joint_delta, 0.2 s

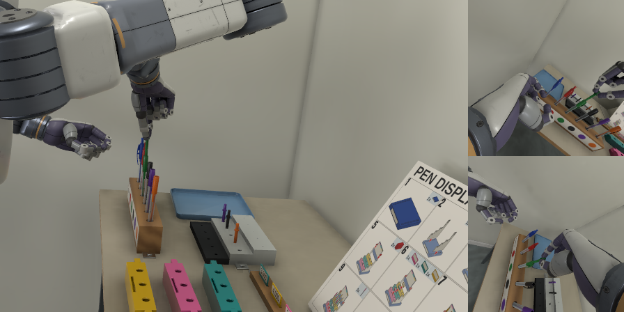R joints 108 6 -110 96 62 -53 69, 549 125 975, 14 -4 -99, 81 57 9, 0, tips 16 38 123, 16 55 125, 7 44 66, -10 42 58, -22 41 53. L joints 23 73 -47 101 164 -18 -22, 537 262 899, 12 -93 -34, -99 -13 0, 7, tips 18 -31 106, 18 -63 108, 6 -44 74, -10 -41 66, -22 -39 60. Torso joints 659. Camera -258 -826 1245, 73 64 -23, 68 -73 13

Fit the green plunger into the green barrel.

R492498497500490501507501t501504499i501496499m500500500r500499501l500500500 L501500499500500500500501t500500501i500500500m500500500r500500500l500500500
